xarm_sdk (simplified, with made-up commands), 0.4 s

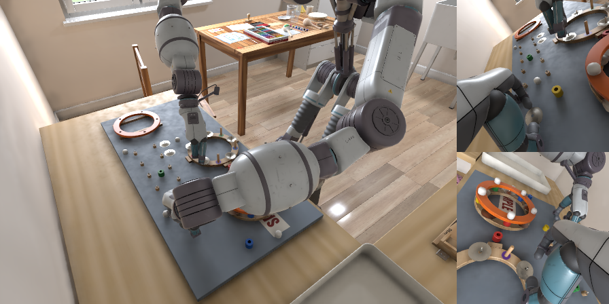R 669 34 814, 2 1 -100, 45 89 2, 22, tips 24 28 133, 25 88 136, 8 54 87. L 838 237 792, 1 -2 -100, -10 100 -2, 17, tips 25 -32 133, 26 -84 135, 8 -54 83. Base. Camera 989 676 1428, -43 -63 -64, -82 57 -1
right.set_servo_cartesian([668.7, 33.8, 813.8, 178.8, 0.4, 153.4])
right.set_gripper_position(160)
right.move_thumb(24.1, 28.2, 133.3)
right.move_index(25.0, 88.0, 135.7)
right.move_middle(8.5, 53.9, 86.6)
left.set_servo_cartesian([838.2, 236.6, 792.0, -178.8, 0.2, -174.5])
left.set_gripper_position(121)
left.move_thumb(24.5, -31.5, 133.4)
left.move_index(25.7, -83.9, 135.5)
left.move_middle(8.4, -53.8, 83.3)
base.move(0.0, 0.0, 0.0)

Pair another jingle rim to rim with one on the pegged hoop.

right.set_servo_cartesian([694.3, -42.3, 837.0, 178.6, 0.1, 147.4])
right.set_gripper_position(175)
right.move_thumb(24.1, 26.2, 133.3)
right.move_index(24.8, 89.6, 134.7)
right.move_middle(8.4, 54.2, 93.0)
left.set_servo_cartesian([795.5, 210.4, 826.3, -178.7, 0.0, -170.8])
left.set_gripper_position(97)
left.move_thumb(24.5, -33.6, 132.3)
left.move_index(25.8, -80.0, 134.5)
left.move_middle(8.4, -55.0, 83.2)
